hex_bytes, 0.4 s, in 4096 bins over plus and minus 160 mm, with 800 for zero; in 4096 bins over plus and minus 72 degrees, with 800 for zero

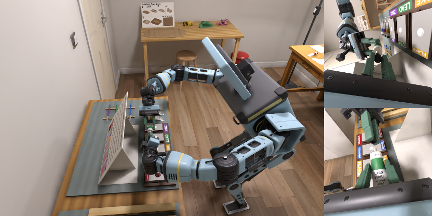R -76 830 860, 6 62 -79, -100 0 -7, 33. L -71 817 781, -6 21 98, -41 89 -22, 17. Base. Camera 972, -1 63 78, 100 1 0

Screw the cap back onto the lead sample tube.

800800800800800800B7A7FD8028448047F97FADE1800800800
